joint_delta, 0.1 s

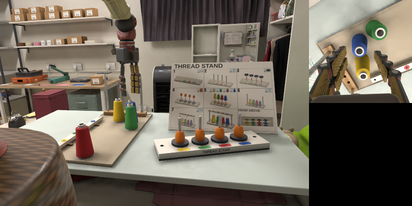R joints 7 33 27 66 0 54 110, 727 -78 962, 0 0 -100, -89 45 1, 58. Torso joints 260. Base. Camera -169 -351 1142, 95 18 -25, 17 -98 -3

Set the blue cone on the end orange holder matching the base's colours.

R500506501497500496500500 B500500500
